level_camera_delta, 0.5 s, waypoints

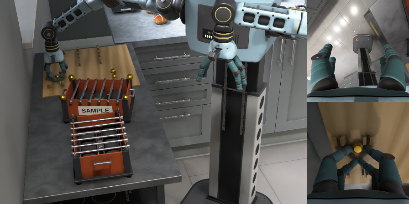R -466 937 1805, 0 100 0, 99 0 17, 23, tips 19 -19 131, 19 19 131, -19 8 131, -19 -7 131. L 181 664 1225, 0 100 0, -87 0 49, 112, tips 19 66 131, 19 -66 131, -19 -66 131, -19 66 131. Base. Camera 960, -2 51 86, 100 4 0

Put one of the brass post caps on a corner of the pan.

R505476492500497500483t500506498i500492497m500494496r500505497 L499500500 B500500500
